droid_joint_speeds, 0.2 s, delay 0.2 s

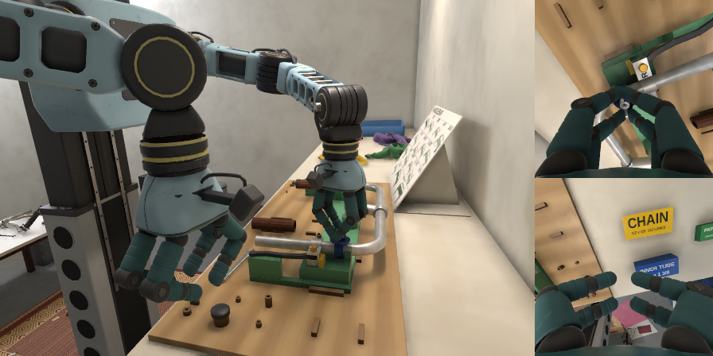R joints 104 83 -117 117 -95 77 -40, 391 -376 162, -1 0 -100, -27 -96 0, 15, tips 19 -15 109, 19 16 109, -19 15 109, -19 -15 109. L joints 77 -5 -96 53 -97 78 -145, 509 -67 107, -1 0 -100, -91 41 1, 0, tips 18 3 128, 19 -6 131, -19 -2 130, -19 11 131. Torso joints 749. Base. Camera 565 -635 364, -30 92 -26, 95 30 -6

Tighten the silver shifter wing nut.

[0.00, 0.00, 0.00, 0.00, 0.00, 0.00, 0.00, 0.86, 0.000, 0.000, 0.000, 0.000, 0.000, 0.000, 0.000, 0.000, 0.000, 0.000, 0.000, 0.000, 0.00, 0.00, 0.00, -0.01, 0.00, 0.00, 0.00, 1.00, 0.004, -0.012, -0.014, 0.000, 0.000, 0.000, 0.000, -0.001, 0.011, 0.000, 0.000, -0.008, 0.000, 0.000, 0.000, 0.00]
